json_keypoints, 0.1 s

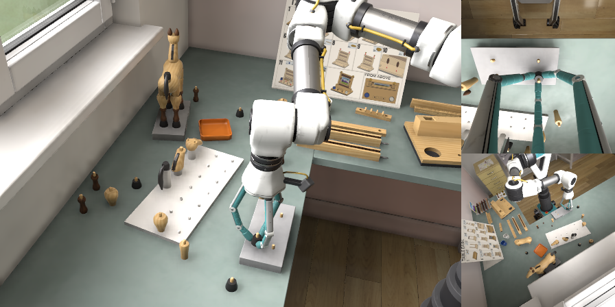R 457 17 782, 1 0 -100, 50 87 0, 15, tips 0 -13 198, 13 7 199, -11 6 199. Base. Camera 366 727 1535, 17 -78 -60, -97 -25 5
{"arm": {"points": [456.4, 17.1, 902.1, 448.3, 2.1, 782.0, 465.7, 32.2, 782.1], "thumb": [0.0, -13.5, 198.5], "index": [13.4, 7.4, 198.9], "middle": [-10.8, 6.4, 198.7]}, "base": [0.0, 0.0, 0.000]}

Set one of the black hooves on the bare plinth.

{"arm": {"points": [456.2, 17.1, 891.2, 451.5, 8.3, 771.2, 461.8, 26.1, 771.2], "thumb": [0.0, 0.2, 194.3], "index": [-5.4, -3.9, 190.9], "middle": [7.8, -3.3, 191.1]}, "base": [-0.1, 0.1, 0.000]}
